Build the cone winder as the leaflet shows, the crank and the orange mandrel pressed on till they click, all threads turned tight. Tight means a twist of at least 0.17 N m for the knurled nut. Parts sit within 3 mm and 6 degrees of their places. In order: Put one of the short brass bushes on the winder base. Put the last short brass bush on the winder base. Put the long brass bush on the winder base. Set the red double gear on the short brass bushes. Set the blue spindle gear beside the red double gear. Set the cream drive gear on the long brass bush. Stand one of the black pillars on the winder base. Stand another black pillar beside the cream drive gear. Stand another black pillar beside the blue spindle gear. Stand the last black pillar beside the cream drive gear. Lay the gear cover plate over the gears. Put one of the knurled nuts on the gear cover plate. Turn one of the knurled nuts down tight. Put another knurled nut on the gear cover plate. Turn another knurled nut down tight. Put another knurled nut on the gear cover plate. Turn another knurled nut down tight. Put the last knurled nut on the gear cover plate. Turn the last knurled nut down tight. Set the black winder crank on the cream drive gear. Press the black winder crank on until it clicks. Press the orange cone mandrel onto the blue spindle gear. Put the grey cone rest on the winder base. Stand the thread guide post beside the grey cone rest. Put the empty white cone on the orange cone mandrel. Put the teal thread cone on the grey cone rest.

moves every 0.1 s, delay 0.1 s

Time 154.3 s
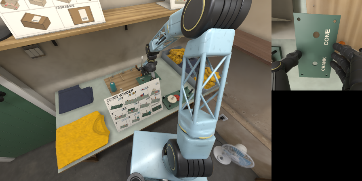C555 R536671410500600500461500592086t500444676i530553678m500553678r470554678e554526326

R513498495500519500500
R512498495500519500500
R512497496500520499500
R511498496500520499500
R510498496500518500500
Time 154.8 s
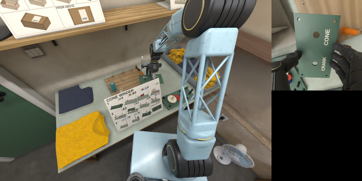C555 R542671408500600500496500600086t500444676i530553678m500553678r470554678e553524323

R507498497500511500500
R503498499500504500500
R500499500
hold
R501499500500501500500
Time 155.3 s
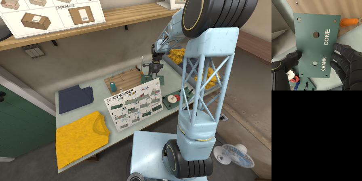C555 R545671407500600500510500599086t500444676i530553678m500553678r470554678e553523322

R504498498500508500500
R508498496500516500500
R511498495500520500500
R511498494500520500500
R512498494500520500500
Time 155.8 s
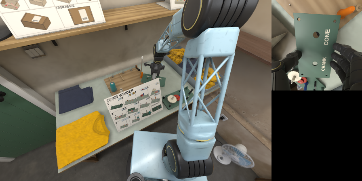C555 R548670406500600500532500595086t500444676i530553678m500553678r470554678e552523321

R511498493500520500500
R512498492500520500500
R513497492500519500500
R513497491499519500500
R514497491499520500500
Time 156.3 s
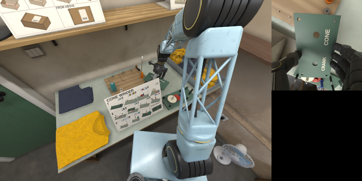C555 R554670402500600500564500577086t500444676i530553678m500553678r470554678e551521318

R515498490500520500500
R517498489500520499500
R518499488500519499500
R518499489500519500500
R519500489500520500500
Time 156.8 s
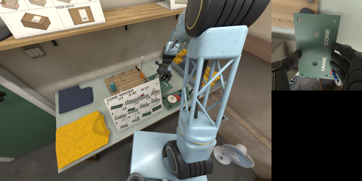C555 R563669396500600500587500549086t500444676i530553678m500553678r470554678e550519315

R519501490500520500500
R517502492500520500500
R517502492500520499500
R516503492500519499500
R514503493500519500500
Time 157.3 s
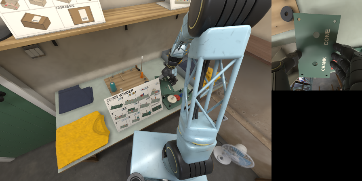C555 R572671391500600500599500514086t500444676i530553678m500553678r470554678e551518314

R513503492500520500500
R513502491500520500500
R512502489500520500500
R512501488500520500500
R513500486499519499500
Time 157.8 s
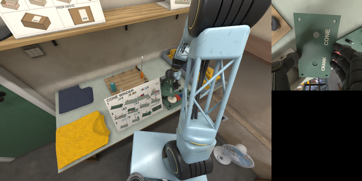C555 R578673387500600500598500478086t500444676i530553678m500553678r470554678e550518314

R512499484499519500500
R513498483500520500500
R514498482500520500500
R513498483500520499500
R514498484500520499500
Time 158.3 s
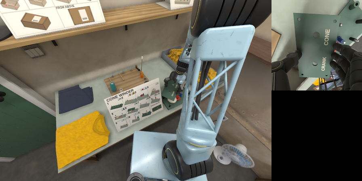C555 R585673378500600500584500445086t500444676i530553678m500553678r470554678e550517311

R513498484500519500500
R514498485500519500500
R514500487499520500500
R513501489499519500500
R511501491500517500500
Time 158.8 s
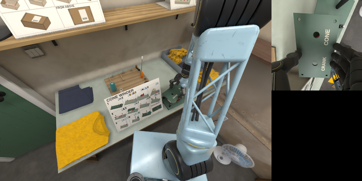C555 R592673371500600500558500419086t500444676i530553678m500553678r470554678e550515308

R509501493500514499500
R507502495500510499500
R506504496500506500500
R504504497
R502503499
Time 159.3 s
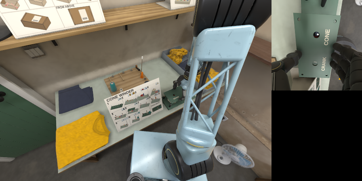C555 R596674367500600500541500409086t500444676i530553678m500553678r470554678e550516310

hold
hold
hold
R499501498500501500500
R499503497500502500500
R499504497
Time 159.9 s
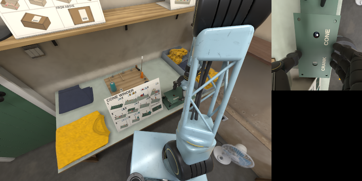C555 R596675367500600500541500409086t500444676i530553678m500553678r470554678e550517311

R500504498
R500504499
R500504500
R500505500
R500506500
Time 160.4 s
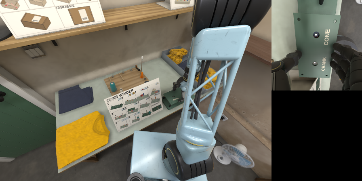C555 R596678366500600500540500408086t500444676i530553678m500553678r470554678e550517312

R500509500
R500512500
R501513500
R501510500
R501506500
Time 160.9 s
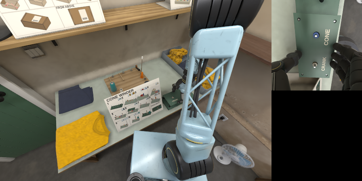C555 R596684367500600500540500408086t500444676i530553678m500553678r470554678e551520317

R501503500
hold
hold
R501500500t500519498
Rt500507503i500500502m500500502r500500502
Rt500484504i500516503m500517503r500516503
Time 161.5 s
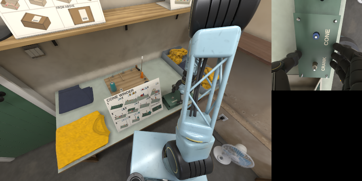C555 R597686367500600500540500408086t500444676i530553678m500553678r470553678e552521319

Rt500468500i500527501m500527501r500527501
Rt500466498i500534498m500534498r500534498
Rt500472495i500522497m500522497r500522497
R499501500t500486497m500510498
Ri500502499m500502499r500502499
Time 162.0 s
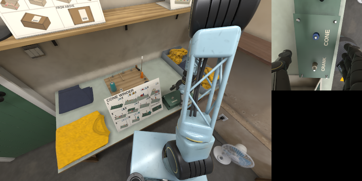C555 R597686367500600500540500408152t500411677i530588679m500588679r470588679e552521319

Rt500498499
Rt500502500
hold
R502501501t500501500
R505503503
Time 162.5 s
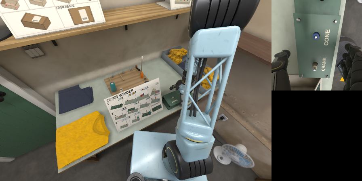C555 R597686367500600500540500408152t500410676i530588678m500589678r470588678e552521319

R507507505
R507510506
R506513504
R503514502
R501515501
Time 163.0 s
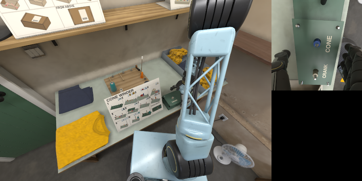C555 R600691369500600500540500408152t500410676i530588678m500589678r470589678e554524324

R500515500
R501516500
R500514500
R500511500
R500506500
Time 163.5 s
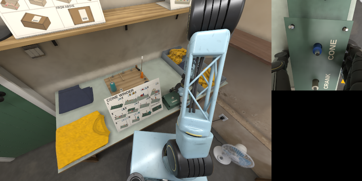C555 R600699369500600500540500408152t500410676i530588678m500589678r470589678e557529330

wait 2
Rt500502500i500498500m500498500r500498500
Rt500505500i500495500m500495500r500495500
Rt500508500i500492500m500492500r500492500
Rt500510500i500490500m500490500r500490500
Rt500510500i500490500m500490500r500490500
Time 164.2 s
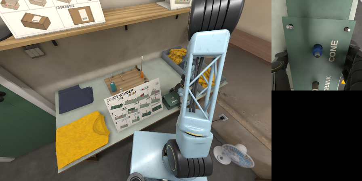C555 R600700369500600500540500408146t500414676i530583678m500583678r470583678e558530331

Rt500508500i500489500m500490500r500490500
Ri500500499m500495500r500500499
Rt500508503i500495501m500496501r500496501
Rt500522505i500489503m500489503r500489503
Rt500533504i500481503m500482503r500481503
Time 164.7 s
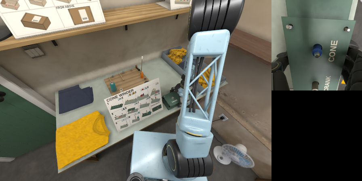C555 R600700369500600500540500408132t500421676i530576678m500575678r470576678e558529331

R500501500500500499500
R501501500t500535502i500479502m500479502r500479502
R503501501
R505501503
R508501505
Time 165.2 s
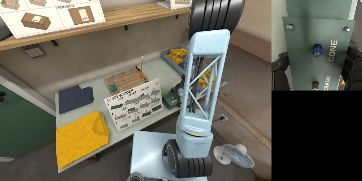C555 R600699369500600500540500408129t500422677i530574678m500574679r470574679e558529331

R512501506
R517501508
R521501510
R521501511
R521501511
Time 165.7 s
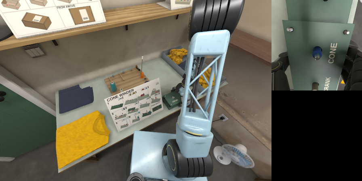C555 R603699371500600500540500408129t500422677i530574678m500574679r470574679e560530332

R520501511
R520501511
R518501510
R515501508
R513501507
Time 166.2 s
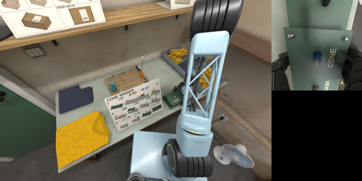C555 R608699373500600499540500409129t500422677i530574678m500574679r470574679e562532334

hold
hold
hold
hold
R509501505
R511501506
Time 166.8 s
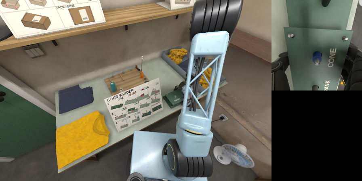C555 R610699374500600500540500409129t500422677i530574678m500574679r470574679e563533335

R513501507
R514501508
R515501508
R514501507
R513501506
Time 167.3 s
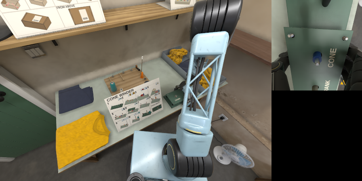C555 R612699375500600500540500409129t500422677i530574678m500574679r470574679e564533335

hold
hold
hold
R505501502
R502500501t500526503i500485502m500485502r500485502
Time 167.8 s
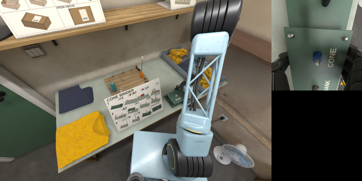C555 R613699376500600500540500409129t500422677i530574678m500574679r470574679e564534336

R501500500t500509502i500495501m500495501r500495501
R501500501t500499500i500501500m500501500r500501500
R501500501
Ri500501500m500501500r500501500
Rt500499500
Rt500497500i500503500m500502500r500502500
Rt500493500i500507500m500507500r500507500
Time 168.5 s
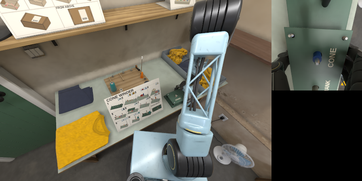C555 R612699376501600500540500408134t500419677i530577678m500577678r470577678e563533335

Rt500491499i500510500m500511500r500511500
Rt500492499i500509500m500509500r500509500
Rm500505500
Rt500498500
hold
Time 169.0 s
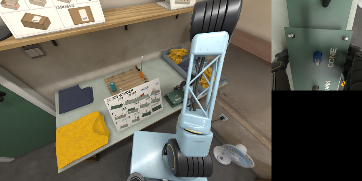C555 R612699376501600500540500408152t500409676i530589678m500589678r470588678e563533335

hold
R500499500
R500492500
R500483500t500502500i500498500m500499500r500498500
R500474500t500505500i500495500m500495500r500495500
R499470500t500508500i500492500m500492500r500492500
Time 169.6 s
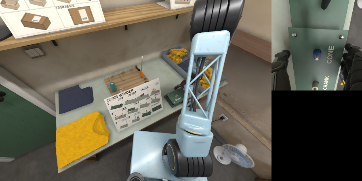C555 R612695376501600500540500408152t500410676i530587678m500588678r470587678e562532333

R498474500500499500500t500510500i500490500m500490500r500490500
R496479502500498500500t500510500i500490500m500490500r500490500
R490485504499494500500t500508500i500490500m500490500r500490500
R484486506500490500500t500507500i500490500m500490500r500490500
R479488507500485500500t500506500i500489500m500489500r500489500
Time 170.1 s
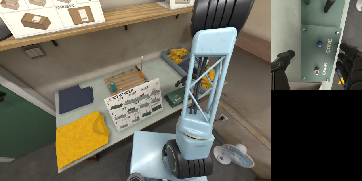C555 R609683377501600500546500411126t500423676i530572678m500572679r470572678e557525325

R476488508500483501500t500507500i500489500m500489500r500489500
R475490509499481501500t500507500i500489500m500489500r500489500
R476491510500480500500t500508500i500489500m500489500r500489500
R476492510500480500500t500508500i500489500m500489500r500489500
R476492509500480500500t500509500i500489500m500489500r500489500
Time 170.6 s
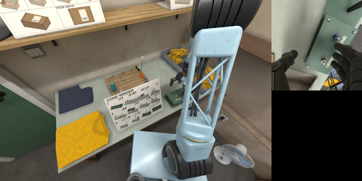C555 R597678381501600501572500430100t500433677i530556678m500556678r470555678e554521319

R477494509500481500500t500510500i500489500m500489500r500488500
R477494510500481501500t500510500i500488500m500488500r500488500
R477495510500480501500t500511500i500488500m500488500r500488500
R478495510500480501500t500510500i500488500m500488500r500488500
R478496509500480500500t500510499i500488499m500488499r500488499
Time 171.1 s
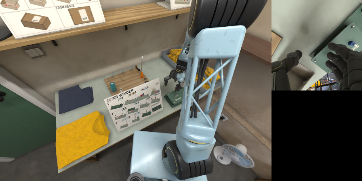C555 R585675386500600501592500460070t500446677i530539679m500539679r470538678e551520316

R478496510500481500500t500510499i500494499m500494499r500494499
R478496510500481500500t500511500i500495500m500494500r500495500
R478497510500481501500t500512500m500497500
R478498509500480501500t500512500
R478498510500480501500t500503500i500498500m500498500r500498500
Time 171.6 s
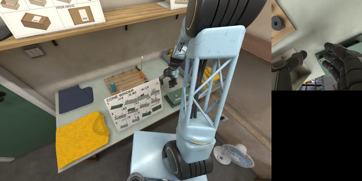C555 R574673392500600500600500494045t500461676i530529678m500529678r470528678e550519316

R478497510500480500500t500511497i500493498m500493498r500494498
R479498510500481500500t500503500i500499500m500499500r500501500
R478498510500481501500t500502500r500501500
R478498510500480501500t500508498i500498499m500498499r500497499
R478499510500480501500t500502500i500502500m500502500r500501500
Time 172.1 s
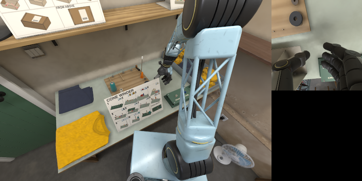C555 R562672397499600500595501530035t500468676i530526678m500526678r470527678e549520317

R478499510500480500500
R479499511500481500500t500498501m500503501r500503501
R479499511500481501500
R479499511500481501500
R481499510500482500500
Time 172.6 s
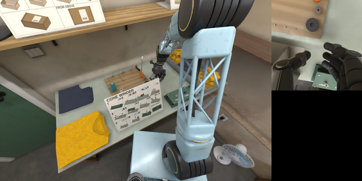C555 R551671403499600500579501561034t500471675i530528678m500528678r470528678e548522319

R487499506500488500500
R495500502
R500500500
hold
R498500501501499500500
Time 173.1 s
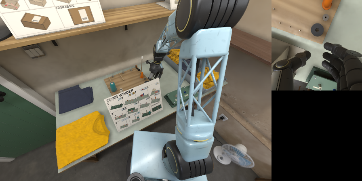C555 R547671405499600499569501572034t500470675i530528678m500528678r470528678e547523321

R492500504500492500500
R484500508500485500500
R479500511500481500500
R479500512500480500500
R479500511500480501500
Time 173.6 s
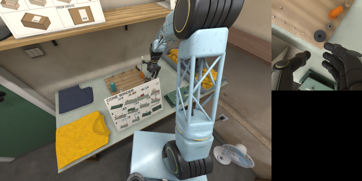C555 R540671408500600499552501585034t500470675i530528678m500528678r470528678e546524323

R480500512500480501500
R480500512500480500500
R479500512500480500500
R480501512500480500500
R481501513500481501500
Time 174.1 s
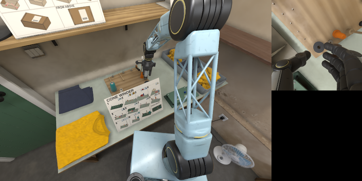C555 R529671415500600499519501598034t500470675i530528678m500528678r470528678e546528327

R481501513500481500500
R481502513500481500500
R480501513500480500500
R482502514500480501500
R482503515500480501500
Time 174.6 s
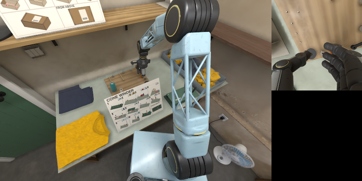C555 R519672422501600498483502599034t500470675i530528678m500528678r470528678e544533333

R483503515501481500500
R483503516501481500500
R483503516500481500500
R484504517500480500500
R485505517500480500500
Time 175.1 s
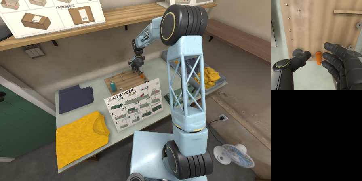C555 R510673430501600498450502586034t500470675i530528678m500528678r470528678e543539340

R485504517500480500500
R486505518500481501500
R486505519501481501500
R488506519501480500500
R488506520501480500500
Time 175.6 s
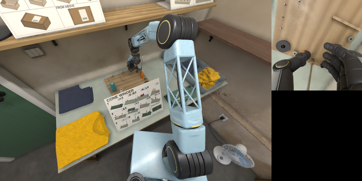C555 R503676440501600499423502563034t500470675i530528678m500528678r470528678e543548348

R488507521500481500500
R489508521500481500500
R490508521501480500500
R491509521501480501500
R492510522500481501500
